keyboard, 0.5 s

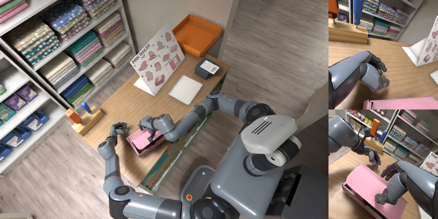R -146 943 373, -8 99 -11, -73 2 68, 54, tips 17 11 123, 27 82 125, 6 82 125, -16 82 121. L -293 1039 442, 67 56 49, 70 -26 -66, 22, tips 17 -27 123, 25 -66 125, 6 -66 124, -14 -66 121. Base. Camera 1970, -5 88 47, 100 6 0

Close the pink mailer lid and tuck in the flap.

R> i1 x1 L> d43 f12 w17 e8
